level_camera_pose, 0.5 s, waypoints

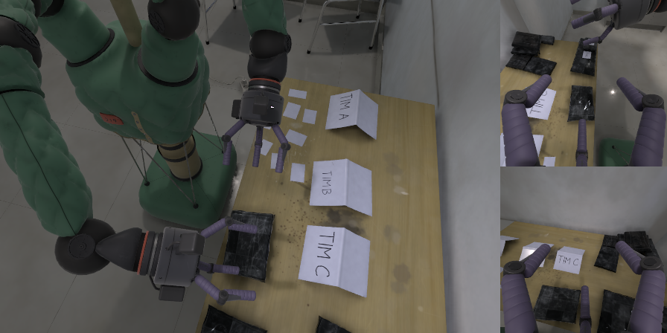R -3 486 71, 94 34 -5, 14 -53 -84, 102. L 4 499 255, -14 50 -85, -90 -43 -11, 102. Camera 825, 0 89 46, 100 0 0
R499622268594534495514447416102 L501625314486550415410457489102

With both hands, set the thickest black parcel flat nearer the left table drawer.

R499656268 L501659314
